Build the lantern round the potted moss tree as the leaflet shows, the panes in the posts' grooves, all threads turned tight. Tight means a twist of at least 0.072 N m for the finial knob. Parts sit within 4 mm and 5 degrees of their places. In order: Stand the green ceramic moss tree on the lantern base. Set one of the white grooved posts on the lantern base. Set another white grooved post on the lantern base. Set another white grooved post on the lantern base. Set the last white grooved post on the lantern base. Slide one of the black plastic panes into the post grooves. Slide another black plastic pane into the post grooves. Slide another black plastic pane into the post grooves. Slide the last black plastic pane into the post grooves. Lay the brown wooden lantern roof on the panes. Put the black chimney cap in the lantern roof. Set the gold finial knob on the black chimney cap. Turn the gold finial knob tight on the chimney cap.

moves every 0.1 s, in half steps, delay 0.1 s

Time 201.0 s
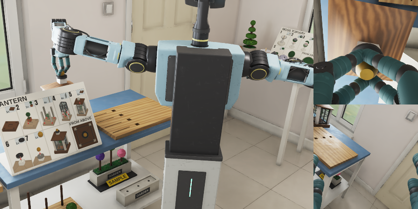C524 R627639706407512534526457587112t519434631i519566631m481566631r481434631e670620612 L392650680500600500575500434000t520502629i519494631m481499628r481508632e418593608

Lt499510502i500496499m500491502r500502498
Lt499515502i500488500m500484503r500510499
Lt499516503i500486501m500482504r500512500
Lt499512501i500487501m500481503r500512500
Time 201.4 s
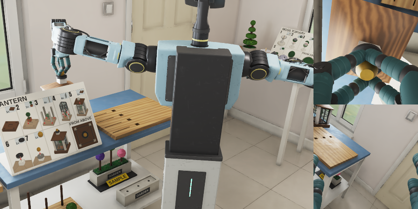C524 R627639706407512534526457587112t519434631i519566631m481566631r481434631e670619612 L392650680500600500580500439006t519512630i519489630m481494628r481511631e418593608

Lt499504500i500490501m500485502r500505500
Li500497500m500495500r500501500
Lt500499500i500501500m500502500
hold
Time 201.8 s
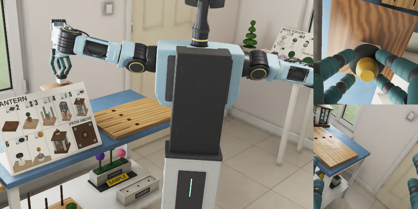C524 R627639706407512534526457587112t519434631i519566631m481566631r481434631e670619612 L391651680500600500579500439023t518519631i519479631m481478631r481519631e418593608

hold
hold
Li500501500
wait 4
L501500498
hold
hold
L501476496
